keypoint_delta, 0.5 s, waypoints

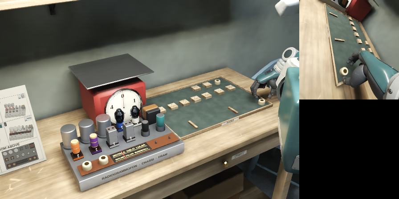R 521 722 1293, 1 100 0, -98 1 19, 46, tips 15 16 124, 23 77 125, 6 77 125, -10 40 66, -21 39 60. Base. Camera 779, -1 49 87, 100 3 0

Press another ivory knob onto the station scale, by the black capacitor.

R499526501486500504515500498t500506500i500492500m500490500r500500500l501499500 B500500500
